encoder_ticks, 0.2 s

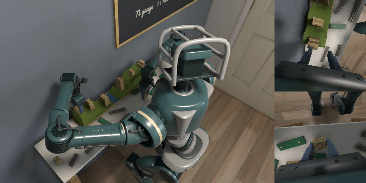R joints 93 38 -110 132 80 -75 86, 299 -113 44, 0 0 -100, -16 99 0, 40. L joints 121 59 -118 108 -75 85 -46, 434 287 179, 1 0 -100, -100 2 -1, 50. Torso joints 329. Base. Camera -199 566 1034, 42 -51 -75, -74 -67 3
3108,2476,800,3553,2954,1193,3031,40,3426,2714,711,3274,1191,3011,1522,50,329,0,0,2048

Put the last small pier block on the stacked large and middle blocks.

3122,2428,826,3502,2998,1186,2924,30,3432,2811,699,3297,1149,3038,1455,50,329,0,0,2048
